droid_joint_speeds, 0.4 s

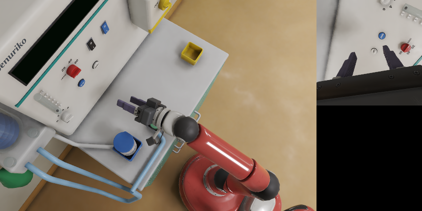R joints -3 -12 -1 82 2 34 52, 550 27 1093, 96 7 -26, 17 60 78, 64. Torso joints 187. Camera 316 181 1917, 16 -23 -96, -84 -55 -1

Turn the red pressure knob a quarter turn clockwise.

[-0.23, 0.19, -0.15, -0.26, -0.15, -0.21, -1.29, 0.42, 0.000]
